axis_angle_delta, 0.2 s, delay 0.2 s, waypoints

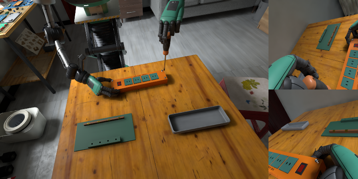R 468 48 705, -20 81 -55, 97 24 0, 68, tips 15 6 124, 23 90 125, 6 88 125, -10 43 56, -22 42 51. L 451 311 919, 4 0 -100, -81 58 -3, 24, tips 14 -27 124, 23 -65 125, 6 -67 126, -10 -43 56, -21 -38 54. Base. Camera 961 143 1237, -64 0 -77, 13 99 -10

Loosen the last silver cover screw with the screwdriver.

right position: 0.0 0.0 -0.1; rotation: 0.35 0.05 0.94 0.1; gripper: 5.3; thumb: 0.1 2.9 -0.4; index: -0.1 -1.6 0.0; middle: 0.0 -1.7 -0.3; ring: 0.0 -0.1 0.0; little: 0.1 -0.1 0.1
left position: 1.1 0.4 0.0; rotation: -0.03 0.00 -1.00 46.4; gripper: 1.0; thumb: 0.3 -2.7 -0.9; index: -0.1 1.1 -0.4; middle: -0.1 1.5 -0.6; ring: 0.1 0.1 0.0; little: 0.1 0.0 0.0
base: 0.0 0.0 0.0
